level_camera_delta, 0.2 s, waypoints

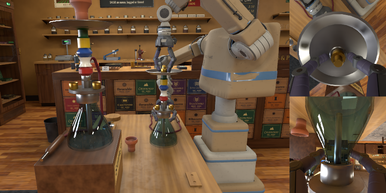R 89 341 991, -13 46 -88, 99 0 -15, 50, tips 0 -34 146, 0 33 146. L 87 96 985, 0 100 0, 74 0 -67, 37, tips 0 27 146, 0 -26 146. Base. Camera 462, 0 22 97, 100 1 0

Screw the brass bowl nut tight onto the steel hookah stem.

R501503500501500500485t500525493i500466489 L500500500500501500498t500497500i500503500 B500500500
